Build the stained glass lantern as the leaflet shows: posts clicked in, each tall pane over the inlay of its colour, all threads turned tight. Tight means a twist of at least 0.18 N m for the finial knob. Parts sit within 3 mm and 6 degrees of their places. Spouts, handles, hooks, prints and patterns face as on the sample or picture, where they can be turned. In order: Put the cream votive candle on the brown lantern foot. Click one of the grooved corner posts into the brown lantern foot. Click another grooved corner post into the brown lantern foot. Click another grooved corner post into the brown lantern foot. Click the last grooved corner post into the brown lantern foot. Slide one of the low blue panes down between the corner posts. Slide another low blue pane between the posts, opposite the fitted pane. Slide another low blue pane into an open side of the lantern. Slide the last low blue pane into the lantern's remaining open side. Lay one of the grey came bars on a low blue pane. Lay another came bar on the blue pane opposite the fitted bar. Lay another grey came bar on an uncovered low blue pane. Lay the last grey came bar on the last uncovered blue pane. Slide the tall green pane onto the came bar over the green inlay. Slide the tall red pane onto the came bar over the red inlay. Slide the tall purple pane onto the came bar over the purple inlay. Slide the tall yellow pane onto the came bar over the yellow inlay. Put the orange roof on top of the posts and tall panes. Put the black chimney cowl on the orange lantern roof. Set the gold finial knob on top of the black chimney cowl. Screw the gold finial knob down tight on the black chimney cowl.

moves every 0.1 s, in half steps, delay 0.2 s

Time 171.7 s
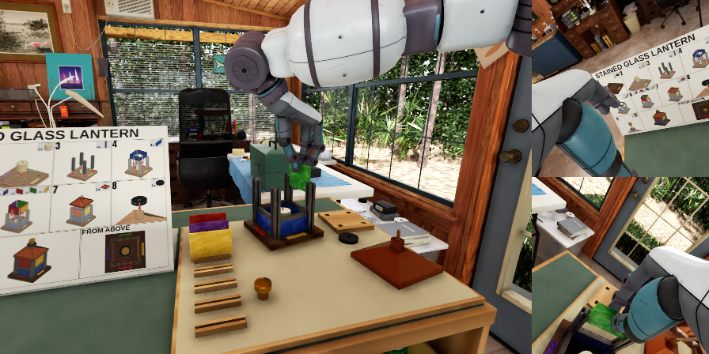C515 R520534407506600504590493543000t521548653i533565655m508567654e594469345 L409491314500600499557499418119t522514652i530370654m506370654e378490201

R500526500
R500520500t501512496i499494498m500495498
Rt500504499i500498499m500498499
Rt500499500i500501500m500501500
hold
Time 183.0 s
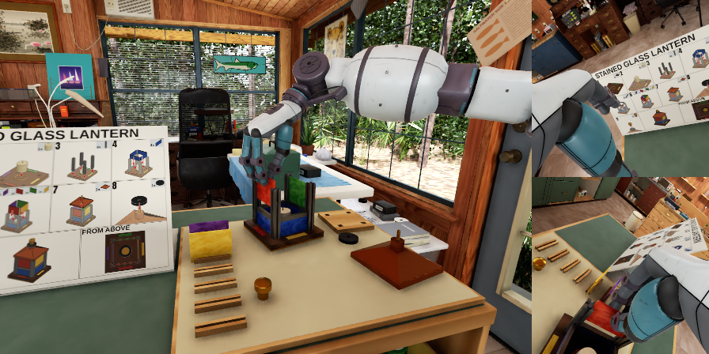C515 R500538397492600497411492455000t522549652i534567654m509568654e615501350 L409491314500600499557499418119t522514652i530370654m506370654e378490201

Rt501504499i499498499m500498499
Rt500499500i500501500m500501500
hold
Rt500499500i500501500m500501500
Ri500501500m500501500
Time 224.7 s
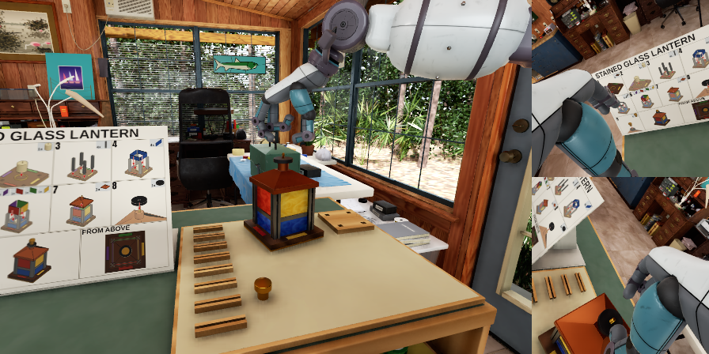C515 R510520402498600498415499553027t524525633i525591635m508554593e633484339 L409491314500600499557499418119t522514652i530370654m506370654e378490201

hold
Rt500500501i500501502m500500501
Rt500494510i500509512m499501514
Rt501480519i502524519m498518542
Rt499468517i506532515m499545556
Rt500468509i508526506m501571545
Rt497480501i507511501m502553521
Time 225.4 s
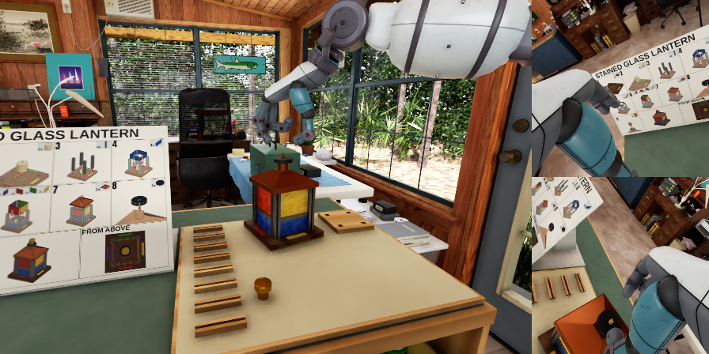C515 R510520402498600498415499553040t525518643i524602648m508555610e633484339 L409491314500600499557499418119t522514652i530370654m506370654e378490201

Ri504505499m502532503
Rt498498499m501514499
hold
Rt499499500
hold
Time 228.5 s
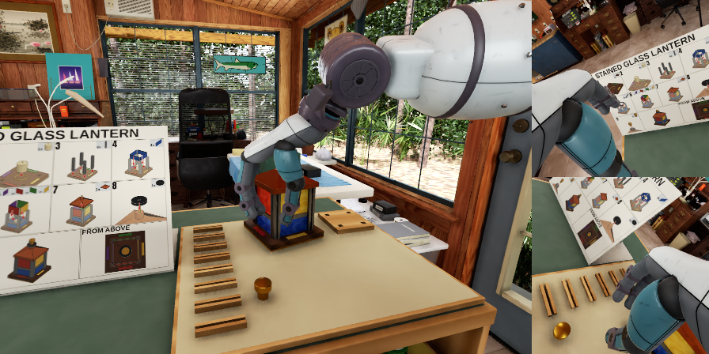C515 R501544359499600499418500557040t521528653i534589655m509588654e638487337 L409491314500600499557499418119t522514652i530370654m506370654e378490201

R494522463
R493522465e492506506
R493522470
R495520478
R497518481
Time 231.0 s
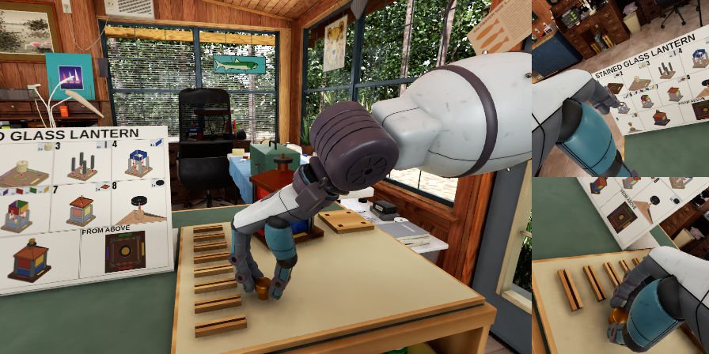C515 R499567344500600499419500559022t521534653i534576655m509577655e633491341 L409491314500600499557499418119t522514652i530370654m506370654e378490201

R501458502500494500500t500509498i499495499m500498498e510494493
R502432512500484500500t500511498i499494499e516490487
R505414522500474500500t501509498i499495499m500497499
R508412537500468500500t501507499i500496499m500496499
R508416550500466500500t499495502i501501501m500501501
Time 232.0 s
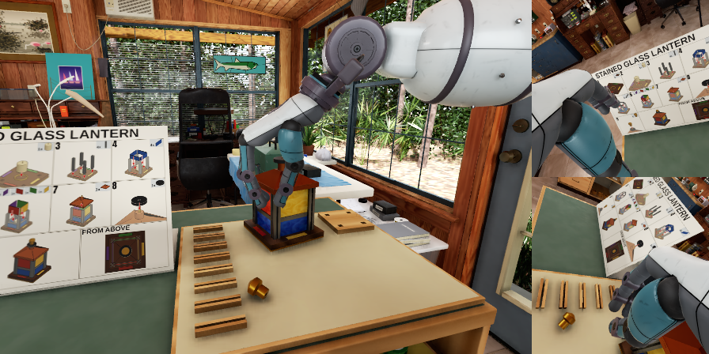C515 R502535362500600499402500522007t521542653i534569655m509571655e639488337 L409491314500600499557499418119t522514652i530370654m506370654e378490201

R516454586502466499500
R517454588502466499500t500505500m500497500
R514454587500466500500t500503499i500498499m500498499
R514458583500468500500t501508497i499496498m500496497e440496527
R513464577502470499500t501513495i498493497m499494496
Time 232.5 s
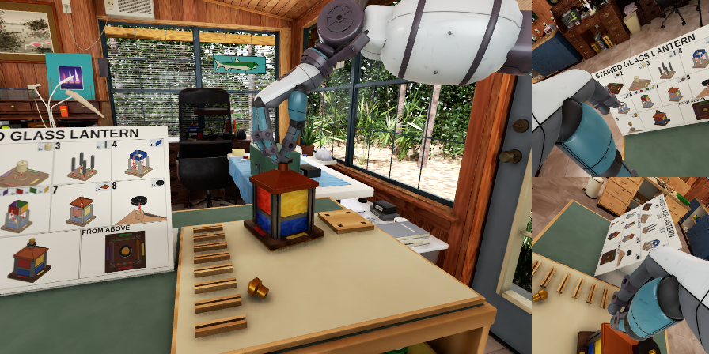C515 R506522383499600499400499493000t522549653i534565655m509565655e631487340 L409491314500600499557499418119t522514652i530370654m506370654e378490201

R510482562501478497500t501510497i499495499m500495498
R507498544501486497500t500502500i500499500m500499500
R503504523t500501500
R502502508502498499500
hold
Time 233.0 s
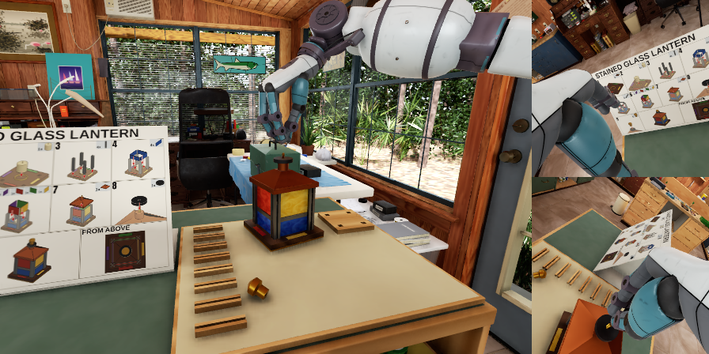C515 R510516402499600498405499469000t521551653i534563654m509563654e617486346 L409491315500600499557499418119t522514652i530370654m506370654e378490201

hold
R495514478502508499500
R489530454502516499500
R486542430500524500500
R482548414500530500500
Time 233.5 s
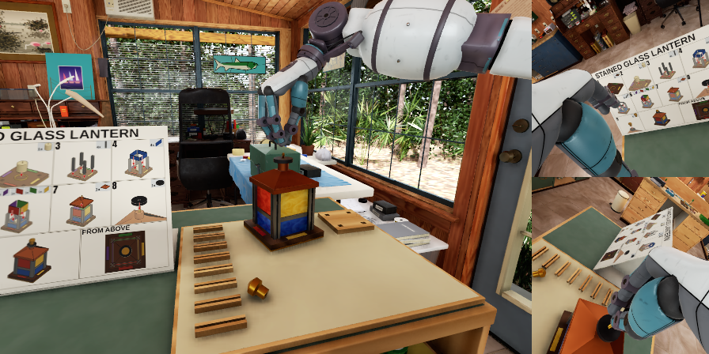C515 R509518399500600499404500472000t521550653i534564654m509563654e618486346 L409491315500600499557499418119t522514652i530370654m506370654e378490201

R480554406500534500500
R480556406499536503500
R480556406499536503500e546514480
R480556406499536503500m500500499
R479556407500536500500t500496500i500505501m500506501
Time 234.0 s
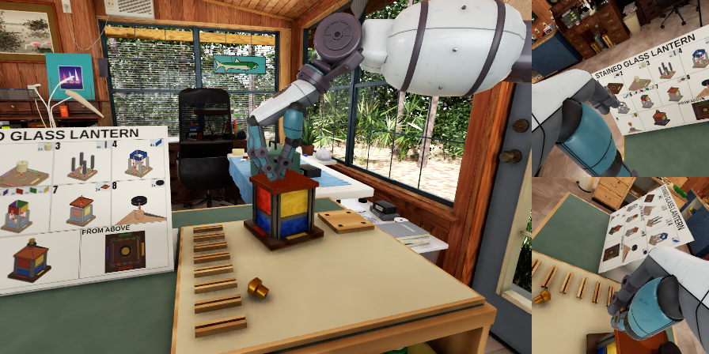C515 R504532376500600500400500502000t521550653i534564654m509563654e633488340 L409491314500600499557499418119t522514652i530370654m506370654e378490201

R480556409500536500500t500485500i501515501m500517501
R481560415501534502500t500478501i501521501m501522501
R484564427499532503500t500481500i500520500m500519500e493500504
R490560451498524501500t500489500i499512499e487508509
R495550473498516501500
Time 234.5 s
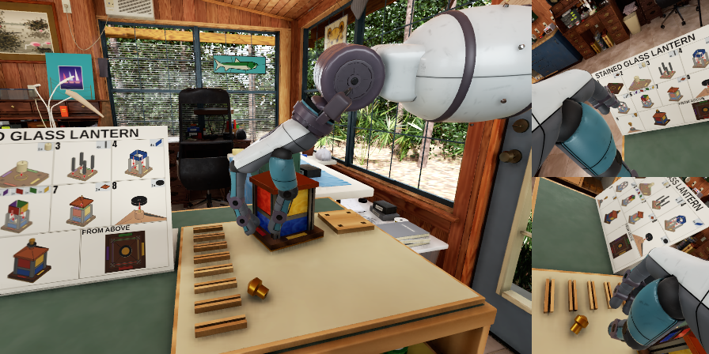C515 R499546354500600500405500532018t521539653i534576655m509578655e637487337 L409491314500600499557499418119t522514652i530370654m506370654e378490201

R497528490
hold
hold
hold
R501500497500506500500
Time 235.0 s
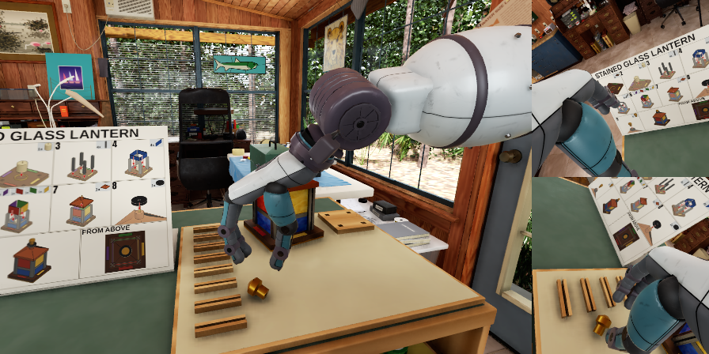C515 R497556347500600499410500544040t521528653i534588654m509588655e635488339 L409491315500600499557499418119t522514652i530370654m506370654e378490202

R499500494500512500500
R498498492500516500500
R499498489502520499500
R500500491502518499500
R499502494500512500500
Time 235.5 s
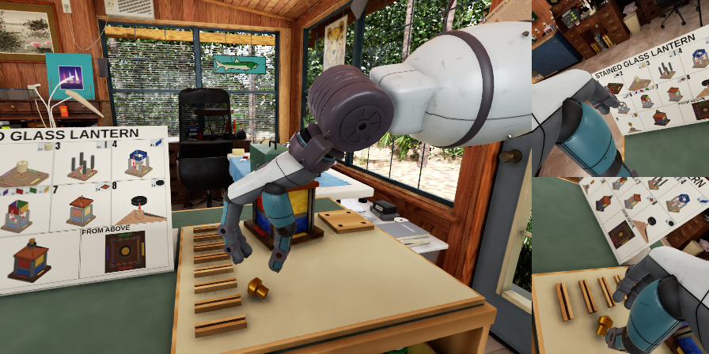C515 R497556345499600499415500552040t521528653i534588654m509588655e634487339 L409491314500600499557499418119t522514652i530370654m506370654e378490201

hold
R500500500500502500500
hold
hold
R499516498
R498532496t500503500i500499500m500498500
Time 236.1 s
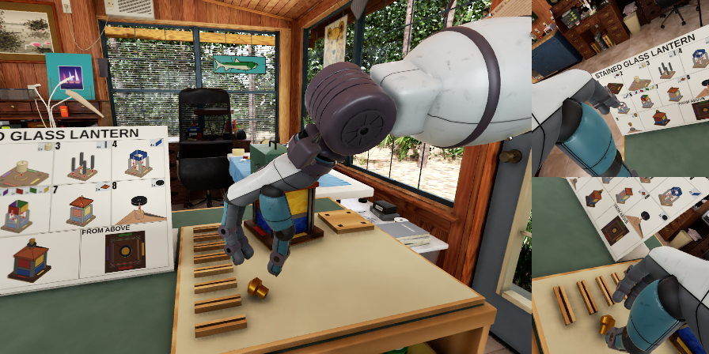C515 R497556344500600500419500559040t521528653i534588654m509588655e632485339 L409491314500600499557499418119t522514652i530370654m506370654e378490201

R498540496t500506500i500496500m500495500
R499542498t500506500m500495500
R500534500t500505500i500496500m500495500
R501524502t500504500i500496500m500495500e496512505
R500512500t500504500i500496500m500495500e497512504
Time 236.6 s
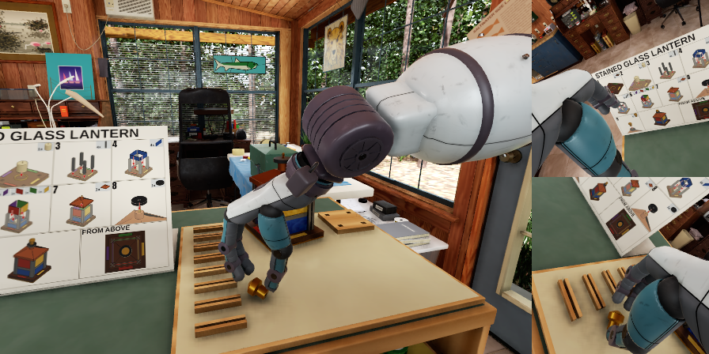C515 R496564344500600500419500559032t522532653i533585654m509584655e631487341 L409491314500600499557499418119t522514652i530370654m506370654e378490201

R500504500t500504500i500496500m500500499
Rt500499500i500496500m500501500
Ri500496501
Ri500496500
Rt500505499i500500499m500498499
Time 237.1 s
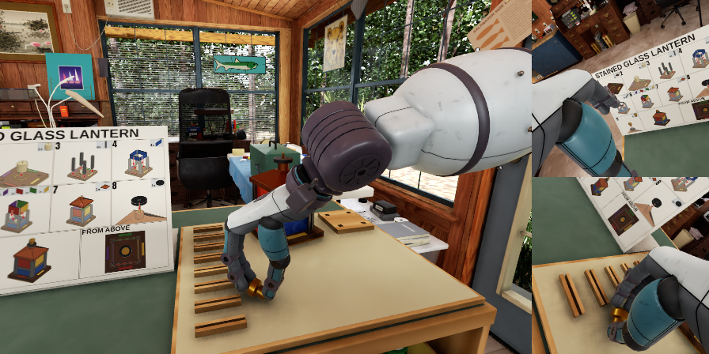C515 R496567344500600500419500559025t522536654i534579654m509582654e631489342 L409491314500600499557499418119t522514652i530370654m506370654e378490201

R500498500t500509498i500499498m500496498
R500480500t501509498
R501458502500496500500t500505499m500497499
R503434510500486500500t500502500i500499500
R503416519499476498500t500502500e523484483
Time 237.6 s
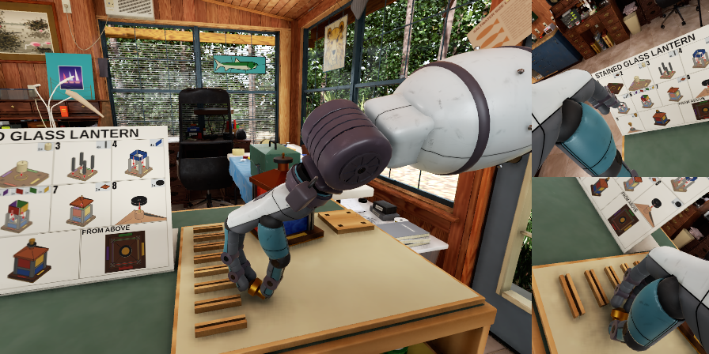C515 R496566344500600500419500559017t522541652i534577653m509580653e631489341 L409491315500600499557499418119t522514652i530370654m506370654e378490201

R506410533499470498500t499497501i500501501m500500501e526490484
R510414549500466500500t499500501i500499501m500497501e522496486
R515422562498464501500t499500501i500498501e518504491
R516428573498464501500t500503500i500496500m500496500e510506497
R513448563500472500500t500504500i500495500m500495500e501504502
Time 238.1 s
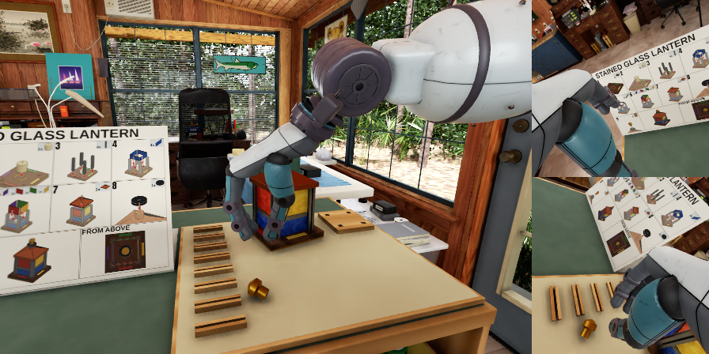C515 R498544351500600500408500539016t521541653i534577654m509579654e636485337 L409491314500600499557499418119t522514652i530370654m506370654e378490201

R506478533i500495500
R501498506t500503500i500496500m500496500
R499500498500500500500t500503500i500495500m500495500
Rt500503500i500495500
Rt500503500i500495500m500495500
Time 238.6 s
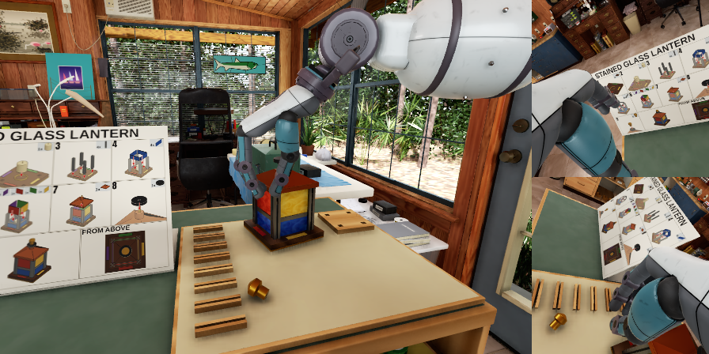C515 R501533363500600499402500521005t521546653i534570655m509572654e637486337 L409491315500600499557499418119t522514652i530370654m506370654e378490201

Rt500503500m500495500
R499508494500504500500t500502500i500499500m500499500
R497518481500510500500t500505499i499497499m500498499
R495532469500518500500t501510497i498494498m499496498
R492544459500524500500t501513495i498492497m499494497
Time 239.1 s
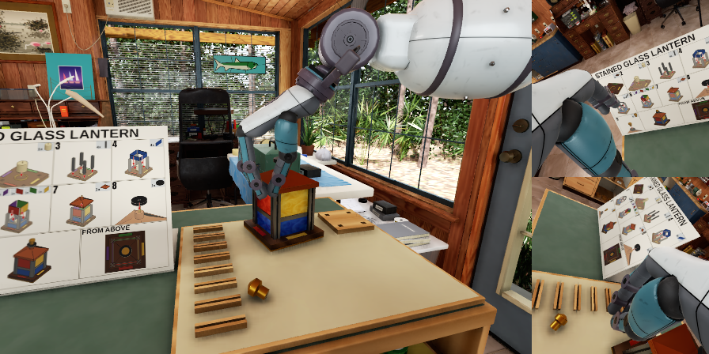C515 R500534362500600499402500522000t522550653i534565655m509565654e637486337 L409491315500600499557499418119t522514652i530370654m506370654e378490201

R491552453500528500500t501507497i499495498m500496498
R490554451500530500500t500501500i500499500m501500500
R492554455502530499500t500497501i500502501m500504501e484498508
R493550461502528499500t500488501i502513501m500513501
R494542471500522500500t500479501i501518501m501518501
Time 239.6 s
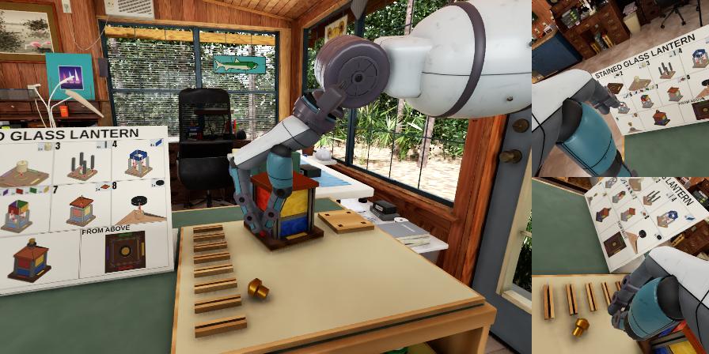C515 R498546351500600499410500543000t521552652i533563654m509564653e637484337 L409491314500600499557499418119t522514652i530370654m506370654e378490201

R496532484500516500500t500479500i499516499m500520500
R498520492i499515499m500513500
hold
R502502499
hold
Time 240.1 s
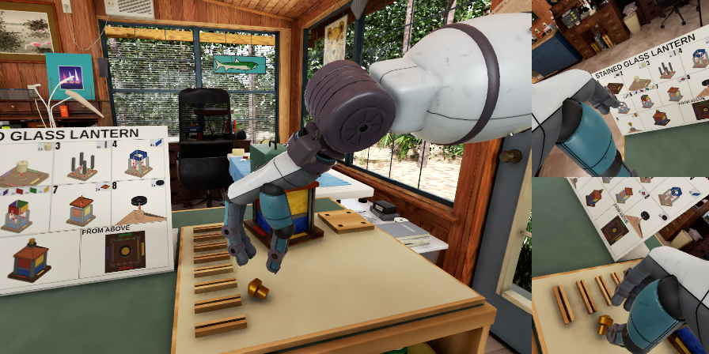C515 R497556345500600500419500559034t521530653i533582654m509586654e632484339 L409491314500600499557499418119t522514652i530370654m506370654e378490201

hold
R496510497
R495526496t500501500
R497538495501502502500t500505500i500497500m500496500
R498542496i500496500m500495500
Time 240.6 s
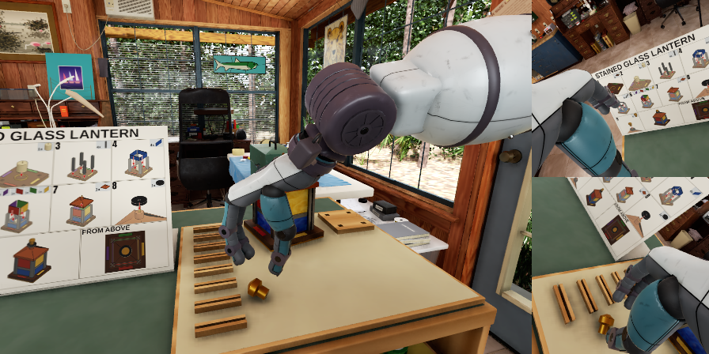C515 R497557344500600499419500559040t521528653i534588654m509588654e632484339 L409491314500600499557499418119t522514652i530370654m506370654e378490201

R502536499498500501500t500504500i500496500
R500528500t500504500i500496500m500495500
R500516500i500496500m500495500
Rt500503500i500496500m500495500
Rt500498500i500496500m500501500
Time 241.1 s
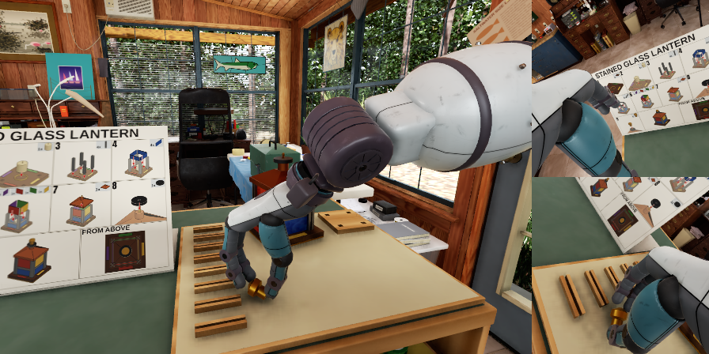C515 R496567343499600499419500559030t521533653i534584654m509583654e630487341 L409491314500600499557499418119t522514652i530370654m506370654e378490201

Ri500496500
Rt500501500i500501500m500498499
Rt501507499i500498499m500495499
hold
hold
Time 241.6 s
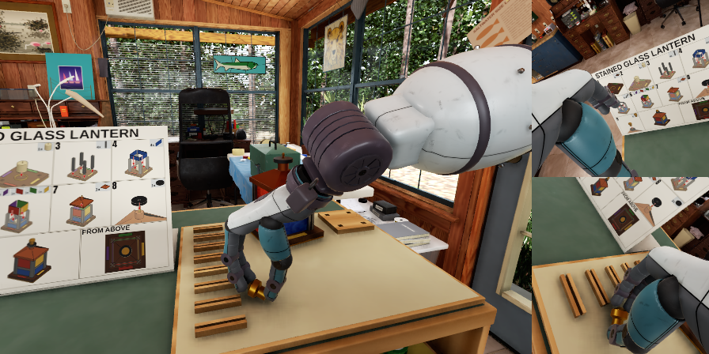C515 R496567344499600499420500559028t521533653i534580655m509582654e630487341 L409491314500600499557499418119t522514652i530370654m506370654e378490201

Rt500504499
Rm499496499
R500486500
R501466502500498500500e503494494
R502440508502490499500t500503499i499499500e517492489
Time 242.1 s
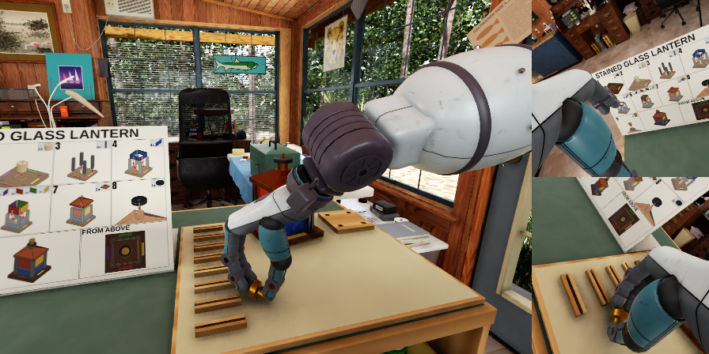C515 R497567343499600499419500559023t522536653i534579654m509581655e630487341 L409491314500600499557499418119t522514652i530370654m506370654e378490201

R504420516500478500500t500503499i499498500m500498499
R506410529500470500500t499498501i500501501m501500501
R510412545500466500500t499500502i501498501m501497501
R511420560500466500500i501497501
R514428570498466501500t500503500i500495500m500495500e510508497
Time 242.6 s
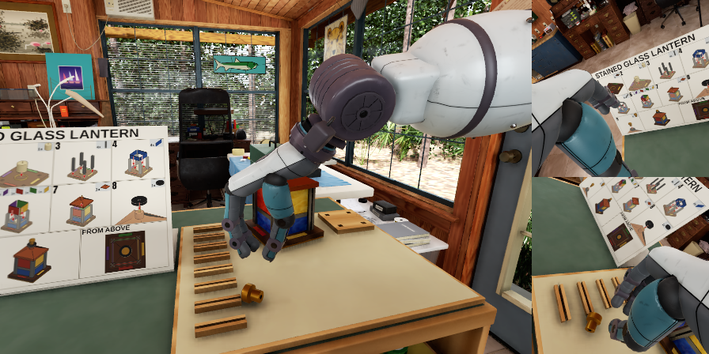C515 R497553346500600499413500550016t522540652i533578654m508576653e635484337 L409491314500600499557499418119t522514652i530370654m506370654e378490201

R516436578498464501500t500506500i500494500m500495500e498514505
R513460559500474500500t500506500i500494500m500495500
Ri500494500m500495500
Rt500505500i500494500m500495500
Rt500505500i500494500m500495500
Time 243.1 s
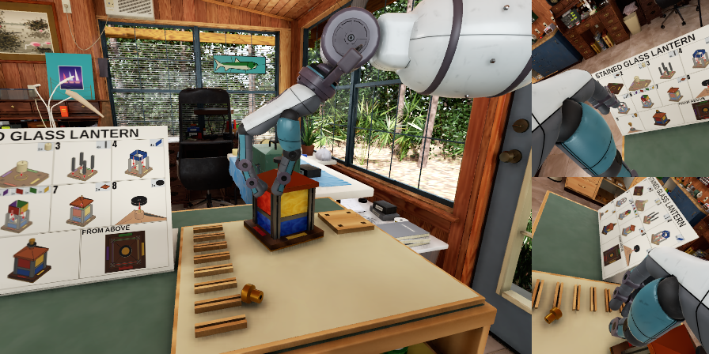C515 R501533363499600499402499520009t521542653i534573655m509571655e637486337 L409491314500600499557499418119t522514652i530370654m506370654e378490201

R500502496500504500500t500505500m500497500
R498512488500512500500t500504499i499497499m499498499
R495520478500522500500t500507497i499496498m499497498
R493526470500530500500t501509497i499496498m499496498
R491528466500536500500t501511496i499495498m500495498
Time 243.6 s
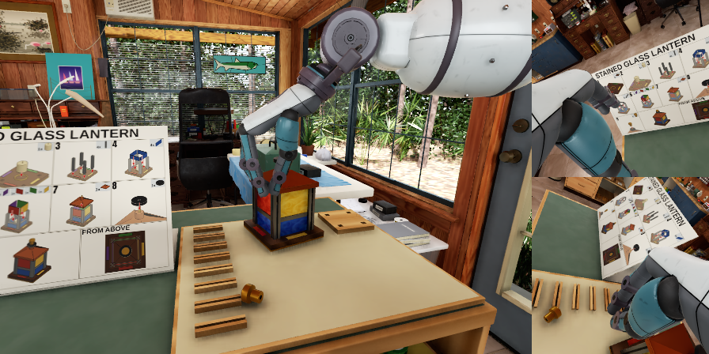C515 R501533363499600499402500522000t522550654i534564655m509565655e638485336 L409491314500600499557499418119t522514652i530370654m506370654e378490201

R491528466500538500500t500503500i500499500m500498500
R492528468502538499500t500502500m500499500
R492528468502536499500e482486505
R492528468500536500500t500500499i500501500m500501500
R492530468500538500500t500491500i500510501m501511500
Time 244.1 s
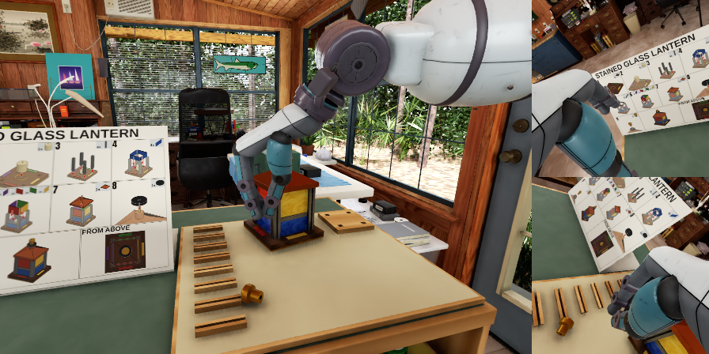C515 R499541355500600499415500552000t521551653i534564655m509564654e636481336 L409491314500600499557499418119t522514652i530370654m506370654e378490201

R492528468500538500500t500481500i502517501m501521501
R491528466500538500500t500478501i500520501m500522500
R492530468502536499500t500484500i499516499
R494530471502536499500e445480515
R496530479499530498500
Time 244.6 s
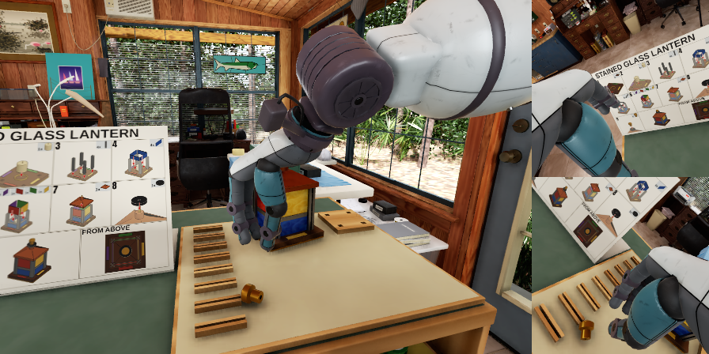C515 R497549346499600499438500579024t521536653i535579656m510582655e628476338 L409491314500600499557499418119t522514652i530370654m506370654e378490202

R497528486499522498500m500501500
R499518494500514500500
R498508496500506500500
hold
hold
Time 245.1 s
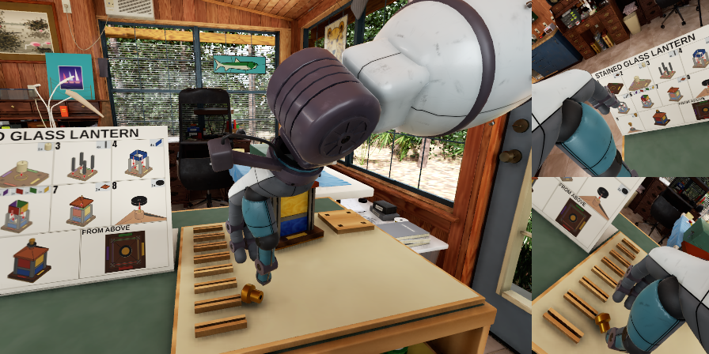C515 R496556341500600500458500591040t521528653i533588654m509588654e617472341 L409491314500600499557499418119t522514652i530370654m506370654e378490202

hold
R495514498
R491530496t500502500i500499500m500498500
R492540497t500505500i500496500m500495500
R497542499
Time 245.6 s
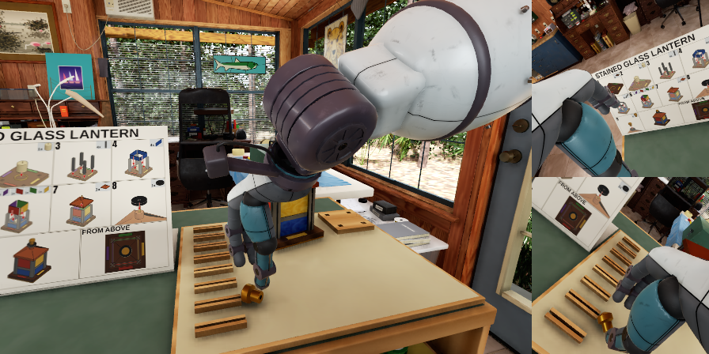C515 R495558340500600500460500592040t521528653i533588654m509588654e615472342 L409491314500600499557499418119t522514652i530370654m506370654e378490201

R500534500t500504500i500496500m500495500
R502524499t500504500i500496500m500495500
R499512498i500496500m500495500
Rt500504500i500496500m500501500
R500502500t500504500i500501500m500502500
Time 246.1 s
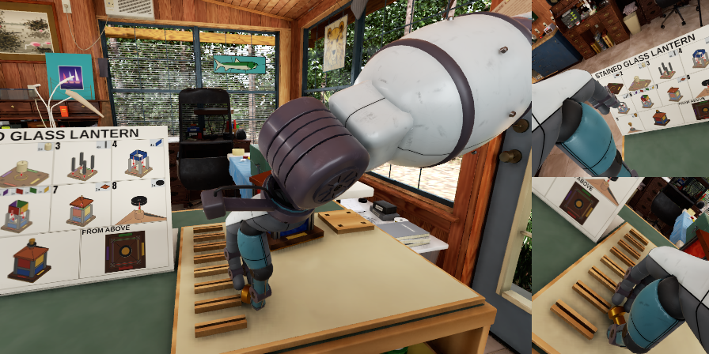C515 R494567340500600500460500592029t522533653i533583654m509582655e611475344 L409491315500600499557499418119t522514652i530370654m506370654e378490201

Rt500504500
Rt500504500
Rt500504500
Rt500504500
R500496500t500504500
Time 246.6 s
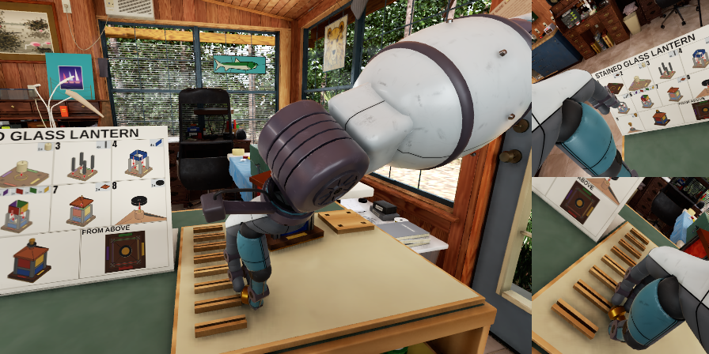C515 R494567340500600500460500592023t522539653i533583655m509582655e611475344 L409491314500600499557499418119t522514652i530370654m506370654e378490201

R500478500500498500500t499504500
R501456502500494500500e521490489
R503440510500484500500t500504500e544494484
R506434520500472500500e560502480
R508436532500464500500t500504500
